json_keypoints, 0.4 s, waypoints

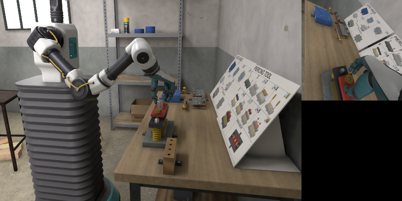R 593 -275 137, 0 1 -100, 70 72 0, 39, tips 15 20 124, 24 74 125, 6 74 125, -10 40 66, -21 39 60. Base. Camera 705 -1207 411, -16 95 -28, 99 16 -1
{"arm": {"points": [593.1, -276.1, 256.6, 572.3, -296.4, 136.5, 613.4, -254.3, 136.7], "thumb": [15.0, 20.0, 123.8], "index": [23.8, 73.9, 125.1], "middle": [5.9, 73.8, 124.8], "ring": [-9.8, 40.2, 66.4], "little": [-21.4, 39.4, 59.8]}, "base": [0.0, 0.0, 0.000]}

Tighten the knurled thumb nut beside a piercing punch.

{"arm": {"points": [590.5, -276.9, 252.7, 569.7, -298.1, 132.8, 610.9, -255.9, 132.7], "thumb": [15.2, 19.9, 123.8], "index": [23.7, 73.7, 125.6], "middle": [5.9, 74.0, 124.9], "ring": [-9.8, 40.2, 66.5], "little": [-21.3, 39.4, 59.8]}, "base": [0.0, -0.2, 0.000]}
